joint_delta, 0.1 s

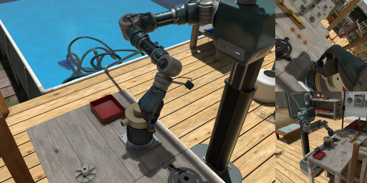R joints 75 35 -93 120 37 -76 78, 483 12 186, 0 1 -100, 97 24 1, 10, tips 14 29 124, 15 64 125, 7 43 66, -10 40 58, -21 40 53. Torso joints 782. Base. Camera 908 528 856, -44 -65 -62, -82 57 0

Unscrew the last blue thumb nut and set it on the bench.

R498489504498497477522490t501518495i503481494m500500498r500501498l500501499 B500500500
